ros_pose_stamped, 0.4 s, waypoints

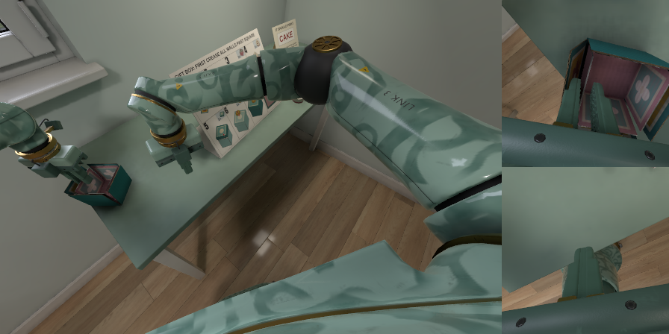R 478 48 922, 0 0 -100, 27 -96 0, 0. L 567 346 879, 0 0 -100, -29 -96 0, 13. Base. Head -18 54. Camera 144 -23 1341, 55 -18 -81, -31 -95 0
right_pose: {position: {x: 0.4779, y: 0.0484, z: 0.9221}, orientation: {x: 0.991, y: 0.134, z: 0.002, w: 0.000}}
right_gripper: {position: 0.0000}
left_pose: {position: {x: 0.5665, y: 0.3457, z: 0.8792}, orientation: {x: 0.989, y: -0.147, z: -0.002, w: 0.001}}
left_gripper: {position: 0.0134}
base: {forward: 0.0000, left: 0.0000, turn_left: 0.000}
head: {pan: -0.319, tilt: 0.950}

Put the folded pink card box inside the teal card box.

right_pose: {position: {x: 0.4774, y: 0.0483, z: 0.9216}, orientation: {x: 0.991, y: 0.134, z: 0.003, w: -0.002}}
left_pose: {position: {x: 0.5635, y: 0.3404, z: 0.9140}, orientation: {x: 0.989, y: -0.147, z: -0.001, w: 0.002}}
base: {forward: 0.0000, left: -0.0001, turn_left: -0.001}
